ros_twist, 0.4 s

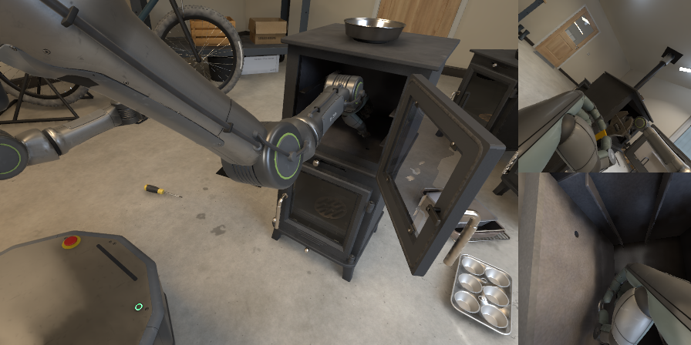R 875 -398 522, 43 -52 -74, 79 61 3, 7, tips 21 36 128, 21 70 130, 8 52 80, -12 50 71, -26 48 65. L 581 -13 598, 0 -100 0, -98 0 -18, 4, tips 21 -38 129, 22 -67 130, 8 -53 74, -12 -52 66, -26 -50 60. Camera 56 -580 921, 66 46 -59, 59 -81 3

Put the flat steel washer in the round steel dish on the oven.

right_twist: {linear: {x: -0.151, y: 0.016, z: 0.024}, angular: {x: 0.20, y: -0.02, z: -0.19}}
right_gripper: {position: 0.000}
right_thumb: {thumb_x: 0.000, thumb_y: 0.005, thumb_z: -0.002}
right_index: {index_x: 0.000, index_y: -0.002, index_z: 0.000}
right_middle: {middle_x: 0.000, middle_y: 0.000, middle_z: 0.000}
right_ring: {ring_x: 0.000, ring_y: 0.000, ring_z: 0.000}
right_little: {little_x: 0.000, little_y: 0.000, little_z: 0.000}
left_twist: {linear: {x: 0.000, y: 0.000, z: 0.000}, angular: {x: 0.00, y: 0.00, z: 0.00}}
left_gripper: {position: 0.000}
left_thumb: {thumb_x: 0.000, thumb_y: 0.000, thumb_z: 0.000}
left_index: {index_x: 0.000, index_y: 0.000, index_z: 0.000}
left_middle: {middle_x: 0.000, middle_y: 0.000, middle_z: 0.000}
left_ring: {ring_x: 0.000, ring_y: 0.000, ring_z: 0.000}
left_little: {little_x: 0.000, little_y: 0.000, little_z: 0.000}
